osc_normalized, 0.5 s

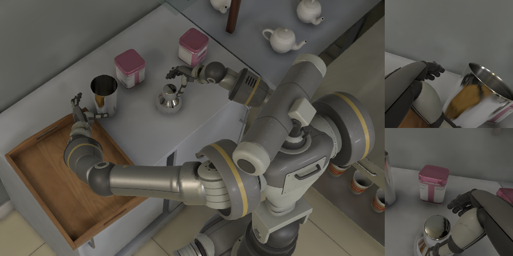R 662 26 115, 2 50 -87, 100 -4 1, 71, tips 13 -2 104, 18 81 106, 3 81 105, -10 82 102, -23 82 89. L 712 311 104, 39 -85 -34, -91 -42 0, 81, tips 13 23 96, 18 -102 97, 3 -102 97, -11 -103 94, -24 -99 77. Camera -335 620 1715, 43 -30 -85, -47 -88 8

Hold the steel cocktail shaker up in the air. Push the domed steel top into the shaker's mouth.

[0.000, 0.082, -0.142, 0.000, 0.000, 0.000, -0.76, 0.000, 0.000, 0.000, 0.000, 0.000, 0.000, 0.000, 0.000, 0.000, 0.000, 0.000, 0.000, 0.000, 0.000, 0.000, 0.111, -0.249, -0.084, 0.000, 0.000, 0.000, -1.00, 0.000, 0.000, 0.000, 0.000, 0.000, 0.000, 0.000, 0.000, 0.000, 0.000, 0.000, 0.000, 0.000, 0.000, 0.000]
